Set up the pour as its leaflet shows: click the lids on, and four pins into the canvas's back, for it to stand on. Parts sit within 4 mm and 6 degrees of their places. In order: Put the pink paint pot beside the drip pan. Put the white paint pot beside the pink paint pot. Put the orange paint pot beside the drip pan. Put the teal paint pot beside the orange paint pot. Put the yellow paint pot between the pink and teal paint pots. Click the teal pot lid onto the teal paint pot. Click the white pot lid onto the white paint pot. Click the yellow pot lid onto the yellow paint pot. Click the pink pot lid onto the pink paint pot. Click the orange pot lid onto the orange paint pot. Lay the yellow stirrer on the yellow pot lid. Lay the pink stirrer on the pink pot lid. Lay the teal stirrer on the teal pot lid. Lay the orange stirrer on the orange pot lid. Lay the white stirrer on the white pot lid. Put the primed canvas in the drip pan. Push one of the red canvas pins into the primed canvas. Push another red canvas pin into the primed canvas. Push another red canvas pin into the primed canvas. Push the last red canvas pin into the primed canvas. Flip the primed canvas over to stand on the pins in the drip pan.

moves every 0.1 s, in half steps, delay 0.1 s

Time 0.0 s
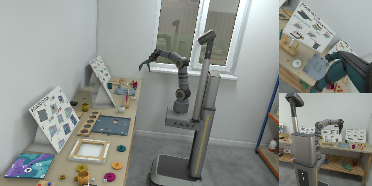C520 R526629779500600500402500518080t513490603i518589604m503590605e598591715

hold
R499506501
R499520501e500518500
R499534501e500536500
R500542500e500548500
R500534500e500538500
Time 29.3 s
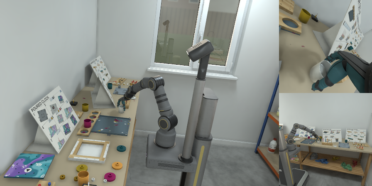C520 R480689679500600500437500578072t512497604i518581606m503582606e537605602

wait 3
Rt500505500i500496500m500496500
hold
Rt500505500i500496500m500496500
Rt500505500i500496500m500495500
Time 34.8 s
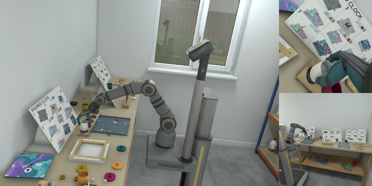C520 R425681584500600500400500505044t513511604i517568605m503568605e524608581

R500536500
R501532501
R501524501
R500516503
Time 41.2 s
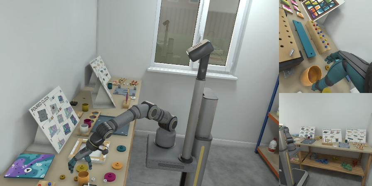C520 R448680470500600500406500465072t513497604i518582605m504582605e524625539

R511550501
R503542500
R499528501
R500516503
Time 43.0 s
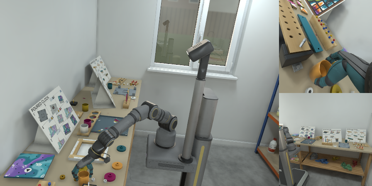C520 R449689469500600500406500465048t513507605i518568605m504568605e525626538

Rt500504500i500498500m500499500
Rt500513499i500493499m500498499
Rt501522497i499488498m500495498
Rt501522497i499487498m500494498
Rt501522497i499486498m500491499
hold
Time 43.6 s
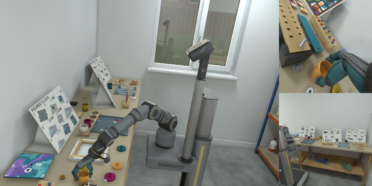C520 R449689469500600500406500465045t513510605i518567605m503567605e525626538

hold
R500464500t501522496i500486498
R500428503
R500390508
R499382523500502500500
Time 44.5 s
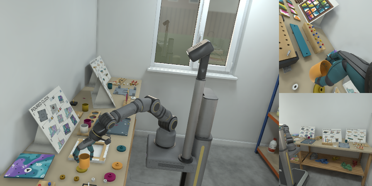C520 R448665480500600499405500470044t513510605i518567605m503567606e529614548

R487496632500518500500
R487498632501518499500
R485498634501518499500
R487498632501518499500
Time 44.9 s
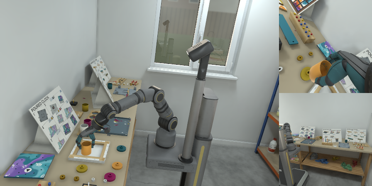C520 R446665503500600499402500480044t513510605i518567605m503567606e534606558

R488498634500518500500
R488498634500518500500
R487498632500518500500
R485498634501518499500
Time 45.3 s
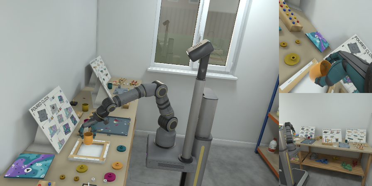C520 R443664526500600499400500491044t513510605i518567605m503567606e539602567

R487500632501518499500
R487500632501518499500
R487500632500518500500
R487498632500518500500
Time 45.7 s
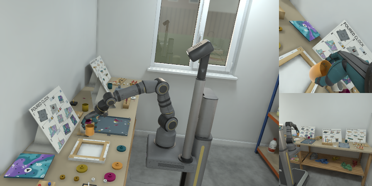C520 R441665549500600500400500502044t513510605i518567605m503567606e541600572

R485498634500518500500
R487498632501518499500
R487498632501518499500
R487500632500518500500
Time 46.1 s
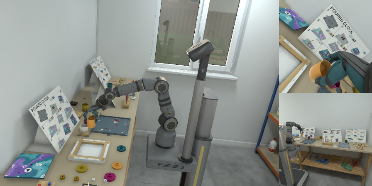C520 R438664573500600500401500513044t513510605i518567605m503567606e541600576

R487500632500518500500
R487500632501518501500
R487498632501518501500
R487498632501518501500
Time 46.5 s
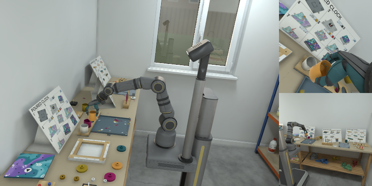C520 R436664596500600500403500524044t513510605i518567605m503567606e537601580

R487498632500518500500
R487500632500518500500
R487500632500518500500
R487500632501518501500
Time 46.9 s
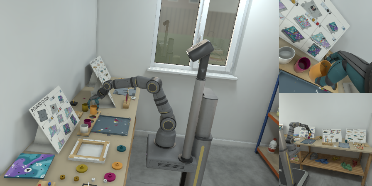C520 R433664619500600500406500535044t513510605i518567605m503567606e530605586

R487500632501518501500
R488502631501518501500
R487514627500518500500
R487530618500516500500
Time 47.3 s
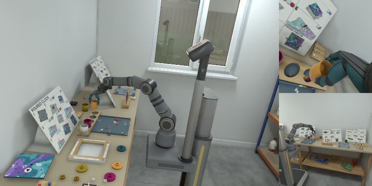C520 R431664640500600500410500544044t513510605i518567605m503567606e524610593

R492558590500512500500
R495576558501508501500
R497572527
R498550510
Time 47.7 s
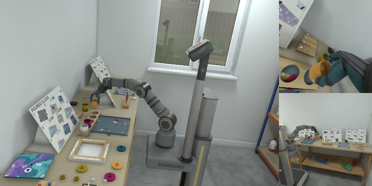C520 R429673657500600499414501551044t513510605i518567605m503567606e517619601

R499526501
R501512499
hold
hold
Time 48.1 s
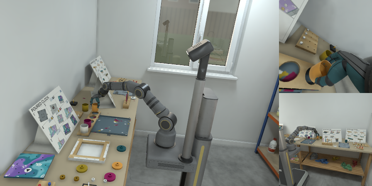C520 R429680659500600500414500551044t513510605i518567605m503567606e516620602

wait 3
R499498499
R500498497
hold
hold
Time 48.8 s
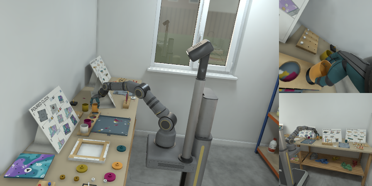C520 R429680658500600500414500551044t513510605i518567605m503567606e516620602

hold
R499514501
R499530501
R500538500
R500532500t502521496m501491497
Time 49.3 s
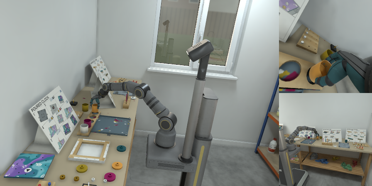C520 R429682658500600500414500551044t513510605i518567605m503567606e515621602

R500522500
R500516500
hold
hold
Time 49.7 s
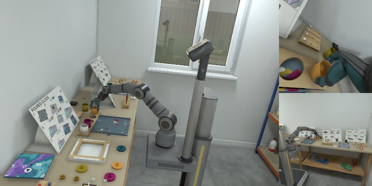C520 R429688658500600500414500551044t513509604i518566605m504567605e515622603

hold
Rt501517498i499490499m500494499
Rt500506500i499496500m500498500
Rt500499500i500501500m500501500
Rt500499500i500501500m500501500
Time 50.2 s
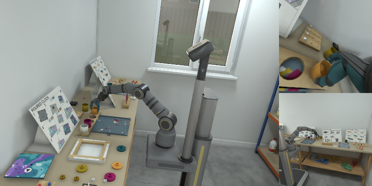C520 R429688658500600500414500551046t513508604i518567606m504567605e515622603

Rt500498500i500502500m500502500
Rt500498500i500502500m500502500
Rt500495500i500506500m500506500
Rt500491500i500511500m500511500
Rt500491500i500511500m500511500
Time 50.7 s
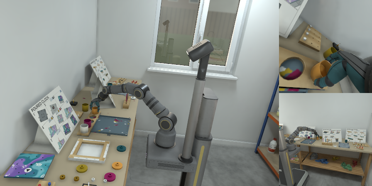C520 R429688658500600500414500551055t513504605i518572606m504572605e515622603

Rt500494500
hold
hold
hold
hold
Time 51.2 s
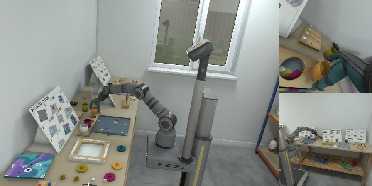C520 R429688658500600500414500551072t513497605i518581606m504581605e515622603

R501496501
R501488501
R500472500
R500436500
R500400500
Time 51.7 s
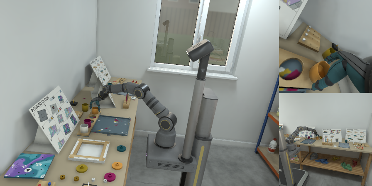C520 R429683658500600500414500551072t513497605i518581606m504581605e515621602

R506376500
R514372498
R548394497499502499500e534460481
R582420496e558438469
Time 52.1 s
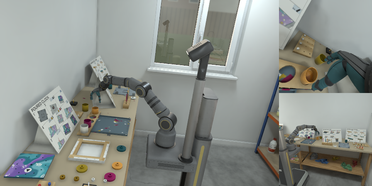C520 R432662658500600500414500552072t513497605i518581606m504581605e519616601

R614456492
R627480492
R632498492
R629502492
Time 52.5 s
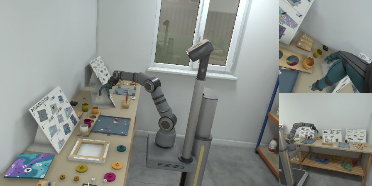C520 R450656657499600500415500552072t513497605i518581606m504581605e531606595

R611502492500502497500
R585500494
R551502497
R523502501499500499500
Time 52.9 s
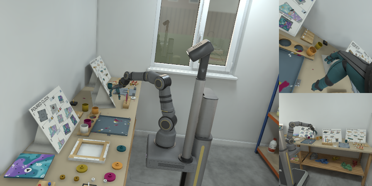C520 R468656656500600500415500553072t513497605i518581606m504581605e546599590

hold
hold
hold
hold
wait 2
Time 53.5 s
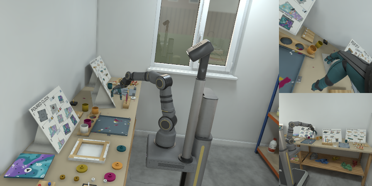C520 R470656656500600500415500553072t513497605i518581606m504581605e548598589

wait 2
B500499500
B500494500
B500487500
B500479500
B500471500
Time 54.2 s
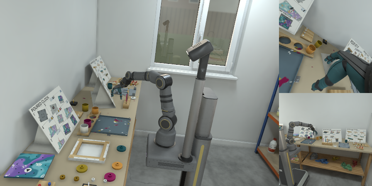C520 R470656660500600500415500553072t513497605i518581606m504581605e548598594

B500464500
B501458500
B501452500
B501446500
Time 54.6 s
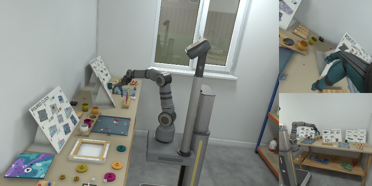C520 R471656674500600500415500553072t513497605i518581606m504581605e549598605

B500440501
B500435501
B500431500
B501428500
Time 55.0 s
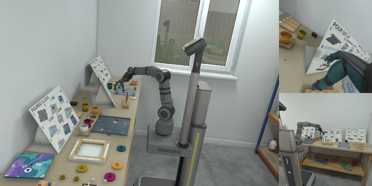C520 R473656698500600500415500553072t513497605i518581606m504581605e550598628

B501425500
B501423500
B500422500
B500421501
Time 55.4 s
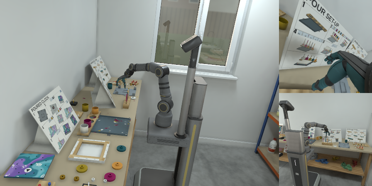C520 R474656728500600500415500553072t513497605i518581606m504581605e552598658

B500421501
B501422500
B501424500
B501426500
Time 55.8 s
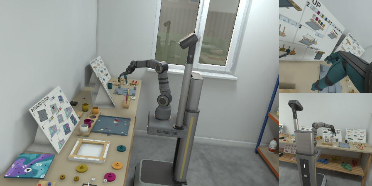C520 R476657763500600500415500552072t513497605i518581606m504581605e554598697

B500429500
B500432500
B500437501
B501442501
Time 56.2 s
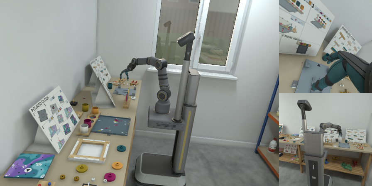C520 R478656788500600500415500552072t513497605i518581606m504581605e555598718

B501447500
B500453500
B500460500
B500467500
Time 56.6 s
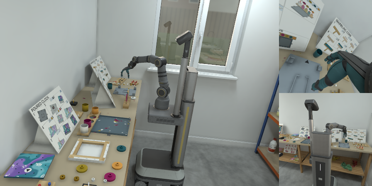C520 R479657810500600500415500552072t513497605i518581606m504581605e557598743

B500473500
B500480500
B500488500
hold
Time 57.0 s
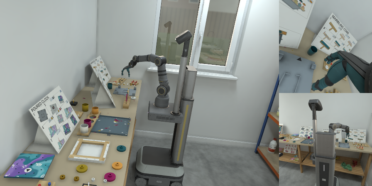C520 R480657819500600499415500552072t513497605i518581606m504581605e557598752

hold
hold
hold
R467516502
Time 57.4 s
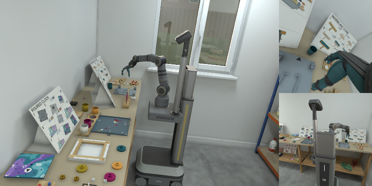C520 R479656818500600500415500552072t513497605i518581606m504581605e557598752

R432530505
R398548505
R383554507
R379558506
